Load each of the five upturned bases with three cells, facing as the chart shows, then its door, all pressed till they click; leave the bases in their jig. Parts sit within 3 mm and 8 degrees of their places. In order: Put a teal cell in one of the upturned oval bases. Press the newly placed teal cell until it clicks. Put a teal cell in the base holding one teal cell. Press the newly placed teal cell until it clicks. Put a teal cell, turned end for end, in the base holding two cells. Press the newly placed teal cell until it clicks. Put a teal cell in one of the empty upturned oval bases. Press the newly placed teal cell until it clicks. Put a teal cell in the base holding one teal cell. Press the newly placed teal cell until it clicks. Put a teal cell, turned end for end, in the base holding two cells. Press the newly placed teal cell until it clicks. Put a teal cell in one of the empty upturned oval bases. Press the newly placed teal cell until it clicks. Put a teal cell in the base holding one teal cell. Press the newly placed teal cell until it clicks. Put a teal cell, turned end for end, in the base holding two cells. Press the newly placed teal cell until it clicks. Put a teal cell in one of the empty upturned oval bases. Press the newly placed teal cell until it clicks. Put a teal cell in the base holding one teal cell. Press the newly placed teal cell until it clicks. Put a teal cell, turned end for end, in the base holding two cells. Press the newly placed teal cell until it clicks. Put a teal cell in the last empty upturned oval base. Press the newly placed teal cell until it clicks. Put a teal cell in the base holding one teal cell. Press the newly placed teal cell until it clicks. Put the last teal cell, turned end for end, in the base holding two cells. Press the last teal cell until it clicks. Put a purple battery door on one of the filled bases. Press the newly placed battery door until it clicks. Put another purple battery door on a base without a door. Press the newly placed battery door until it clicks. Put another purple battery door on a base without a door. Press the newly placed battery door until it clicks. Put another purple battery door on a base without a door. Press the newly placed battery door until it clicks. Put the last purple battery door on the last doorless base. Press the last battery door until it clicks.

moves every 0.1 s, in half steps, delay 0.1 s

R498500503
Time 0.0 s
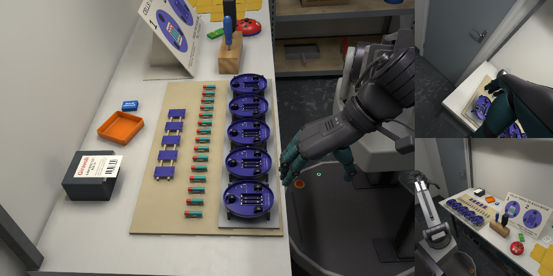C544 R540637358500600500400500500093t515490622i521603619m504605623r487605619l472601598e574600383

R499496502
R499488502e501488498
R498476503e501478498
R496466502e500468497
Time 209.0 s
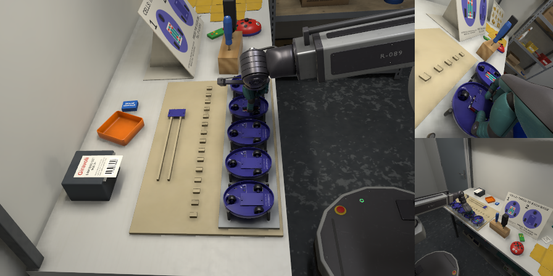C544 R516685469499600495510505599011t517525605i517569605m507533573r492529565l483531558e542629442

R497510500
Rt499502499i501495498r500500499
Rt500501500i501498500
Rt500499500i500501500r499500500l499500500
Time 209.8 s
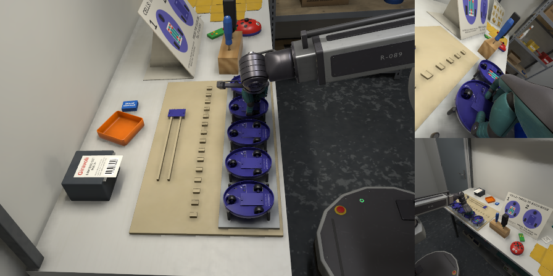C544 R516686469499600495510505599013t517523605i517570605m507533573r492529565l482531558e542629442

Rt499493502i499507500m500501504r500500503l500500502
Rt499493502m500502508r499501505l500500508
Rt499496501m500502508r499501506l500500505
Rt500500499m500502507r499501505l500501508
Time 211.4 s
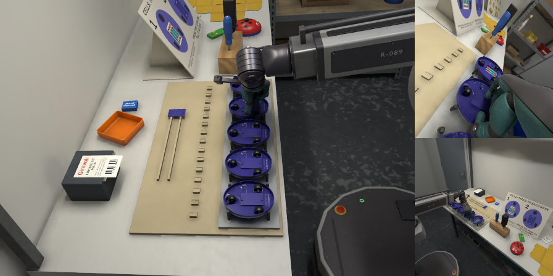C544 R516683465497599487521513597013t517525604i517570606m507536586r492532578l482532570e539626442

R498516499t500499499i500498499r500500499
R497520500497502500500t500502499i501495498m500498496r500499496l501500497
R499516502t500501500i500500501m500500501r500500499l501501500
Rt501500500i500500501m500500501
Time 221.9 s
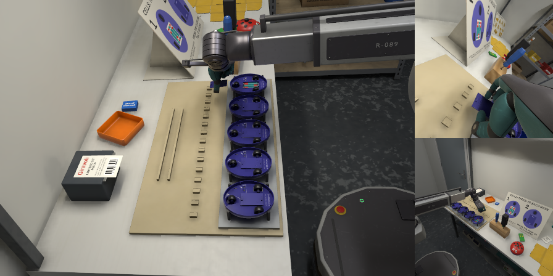C544 R500677493499600500507500600011t517525604i517569605m507533573r492529567l483531559e526624460

R590498537
R580502534
R571506530
R551512522
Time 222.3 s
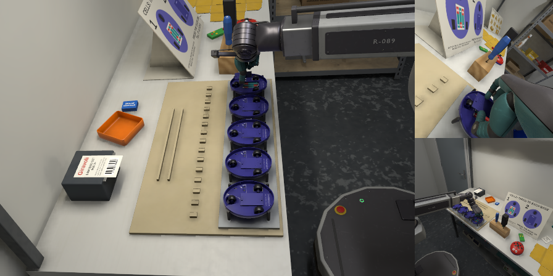C544 R516677499499600500507500600011t517525604i517569605m507533573r492529567l483531559e544624465

R532514515
R514510508
hold
hold
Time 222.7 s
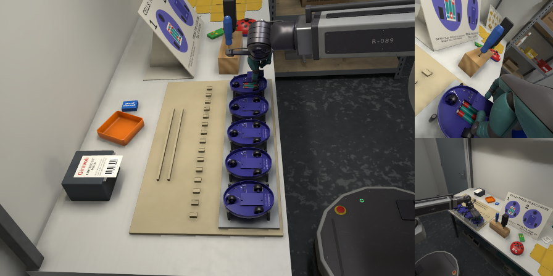C544 R523679502500600500507500600011t517525604i517569605m507533573r492529567l483531559e548625467

hold
hold
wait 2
R487508490496500499500
R476516482493500499500
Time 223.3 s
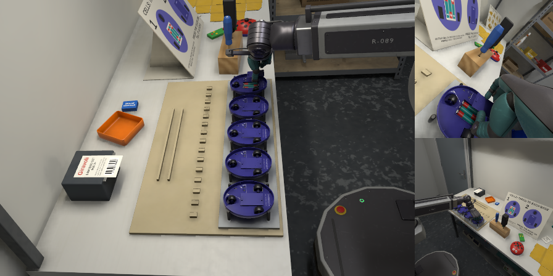C544 R521680501500600498507502600011t517525604i517569605m507533573r492529567l483531559e547626467

R478522483494500501500
R484526488494500501500
R492522494
R496516499
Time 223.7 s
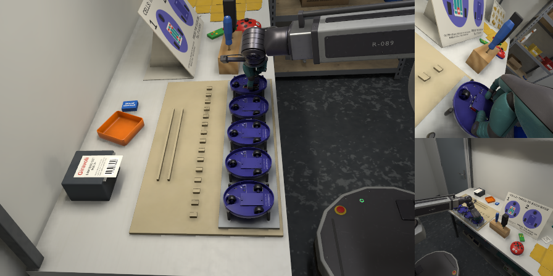C544 R518685498500600495507505600011t517525604i517569605m507533573r492529567l483531559e544629466

hold
R499504502t499502499
R500502500t499501500i500499500r500500499
Rt500499500i500501500r500500499
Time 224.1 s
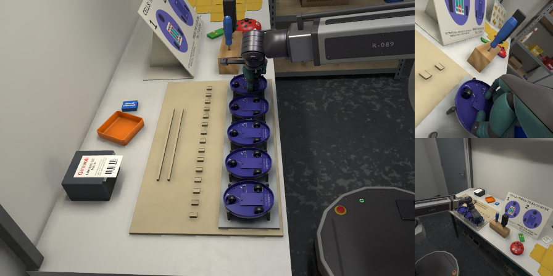C544 R518686498500600495507505600011t517525605i517569605m507533573r492529567l483531559e544630466

Rr499500500
R499500502t500498500i500502500r499500500
Rr500500499
Rt500496501i500504500r501500500
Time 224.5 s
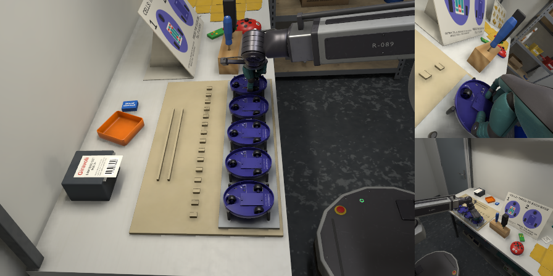C544 R518686498500600495507505600013t517524604i517571605m507533573r492529567l483531559e544630466

Rt499493502i499506500m500501504r500500503l500500502
Rm500502508r499502505
Rt499497501i499503500m499502510r499501505l500499506
Rt500501500m499502508r499502506l499500504
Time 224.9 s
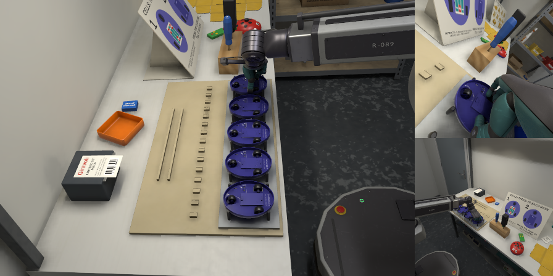C544 R518686498500600495507505600023t516518606i516576605m507534580r492530572l483531562e544630466

Rm500502506r500501503l499500504
Rr500501503l500501503
R497498500r500501503l500502506
R497496500
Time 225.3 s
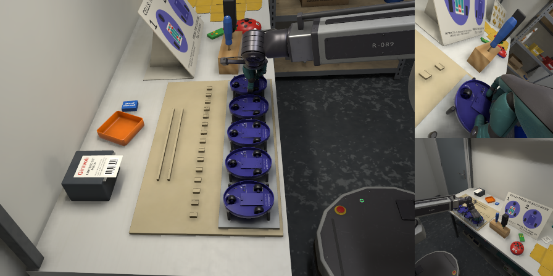C544 R518685498500600495507505600023t516519606i516577605m507536586r491531577l482532568e544629466

R500490500497502500500l500501502
R498486499494506501500t500501499i500499500l500500502
R498488493494510501500t501504498i501495500
R499494489494512501500t501504498
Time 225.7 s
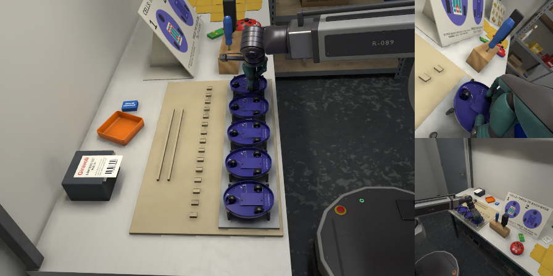C544 R518683497499600492511508599020t516521605i517575605m507536586r491532578l482532570e543627466

R500498484493512499500t501504499i501495500
R500502484492512501500t500505499i500495500
R499506489492514501500t500504500
R498512493492514501500t500501500i499500500
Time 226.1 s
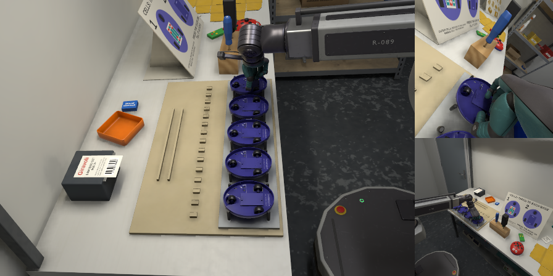C544 R518683494497599487521514597012t517526604i517569605m507536586r491532579l482532571e541626466

R498518499t500501499i500498499m500499499r500499498l501500499
R499520502t500499500i500499500m500500501r500499499l500501500
R500516500i500501501l500500501
R497510498t500502500i500499501m500500499r500500498l501500500
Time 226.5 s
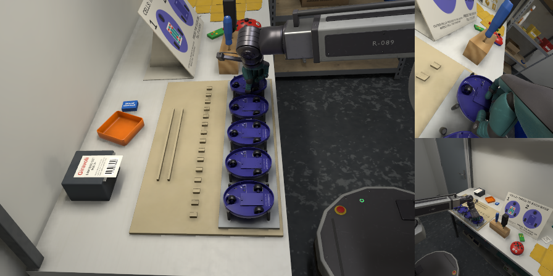C544 R518686494496599486524515596010t517526604i518567603m507536587r491531578l482532570e541628467

R497498498t500504499i500498501m500498496r500499496l501499496
R497486498m500499497r500499497l501500497
R498480499t500501500i500500501l501500499
R500480500t500498500i499503501m500501502r500500501l500501502
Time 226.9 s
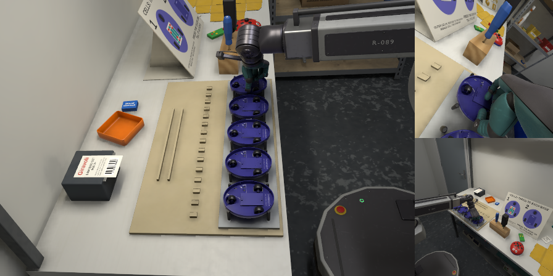C544 R518683493496599485524515596006t517529603i518566604m507535583r491530575l482532567e541626467

R499488502t500496501i499504502m499501503r500501502
R499496502r500501502l500501502
Rm500501502l500500502
Ri500501500
R497498500
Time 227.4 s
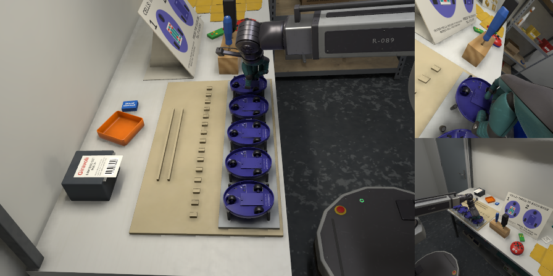C544 R518681493496599485524516596012t517526604i517569606m506536587r491531578l482532570e541624467

R497488500l500500501
R500474500t500498500i500502500
R500458500503500500500t499495501i499505500
R497444500506500499500t499493502i499508500
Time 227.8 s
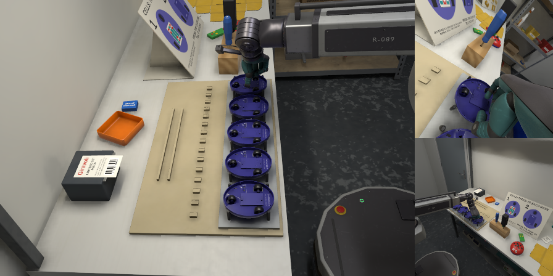C544 R518677493496599485524515596014t517525604i517571606m507536587r491531578l482532570e541620466

R498432499510500497500t498490504i498510503
R498424499514500495500t498490506i498510507
R498426499515500497500t499488512i499510512
R498434499514500495500t500490513i500510513
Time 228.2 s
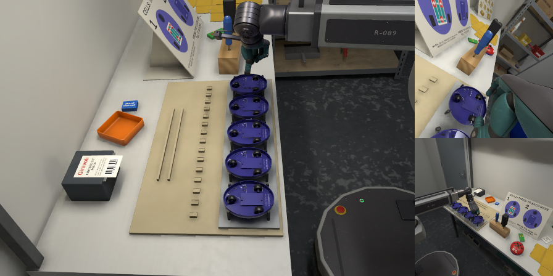C544 R518660493498600495524505597035t515511612i515585613m507536587r491531578l482532570e540609462

R497450500510502497500t501491509i501507508
R497466500506502499500t501490504i501507502
R499482502t500488502i500510498
Rt500488501i500511497
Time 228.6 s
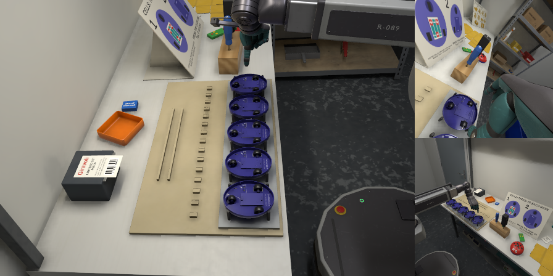C544 R518652493499600500525500597051t516500622i516594621m507536587r492531578l482532570e540603460

Rt500492500
Rt499496499i500503499
R497500500
hold
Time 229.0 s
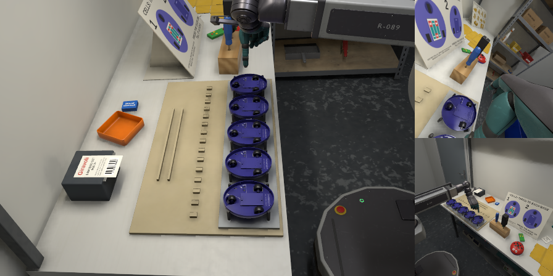C544 R518651493499600500525500597065t515490622i515603619m507536587r492531578l482532570e539603460

hold
hold
hold
hold
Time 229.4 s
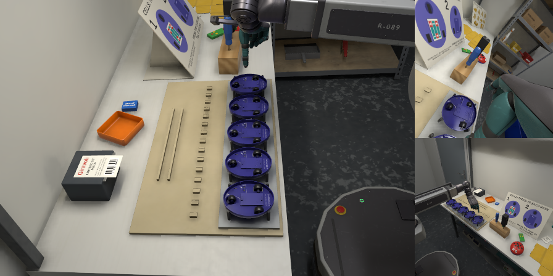C544 R518651493499600500525500597065t515490622i515603619m507536587r492531578l482532570e539603460

hold
hold
hold
hold
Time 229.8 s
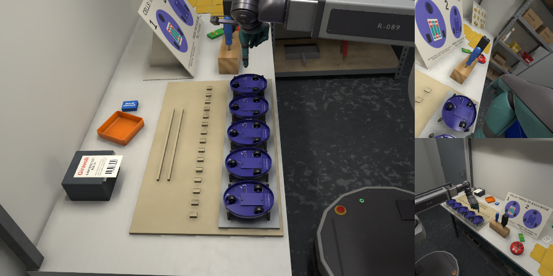C544 R518651493499600500525500597065t515490622i515603619m507536587r491531578l482532570e539603460

done
